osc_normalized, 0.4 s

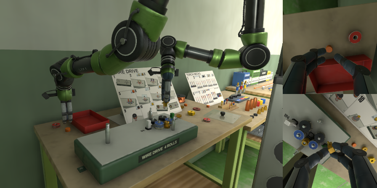R 310 -56 156, 0 -1 -100, 56 -83 1, 3, tips 0 -10 145, 12 14 146, -12 7 146. L 639 233 59, 0 0 -100, 91 -41 0, 18, tips 0 18 145, 12 -17 147, -12 -17 146. Base. Camera -65 609 360, 59 -77 -24, -79 -62 3

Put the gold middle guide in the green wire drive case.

[-0.100, 0.301, -0.124, -0.026, -0.055, 0.389, 1.00, 0.000, 0.000, 0.000, 0.000, -0.013, -0.006, 0.000, 0.003, 0.006, -0.003, 0.001, -0.001, 0.000, 0.000, 0.000, 0.71, 0.000, 0.000, 0.000, 0.000, 0.000, 0.000, 0.000, 0.000, 0.000, 0.000, 0.000, 0.000]
